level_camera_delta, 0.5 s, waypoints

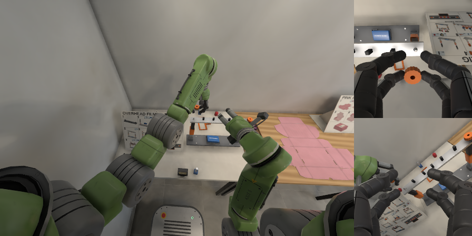R 225 412 337, 7 50 86, 75 55 -37, 45, tips 19 -31 147, 18 30 146, -18 30 146, -18 -30 146. L 111 510 489, -1 100 1, -100 -1 8, 21, tips 19 19 147, 18 -19 146, -18 -20 147, -18 20 147. Base. Camera 1667, 0 77 64, 100 0 0

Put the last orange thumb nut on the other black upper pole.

R499501503500500500499t500500500i500500500m500500500r500500500 L500502503500499500501t500500500i500500500m500510497r500490497 B480494517
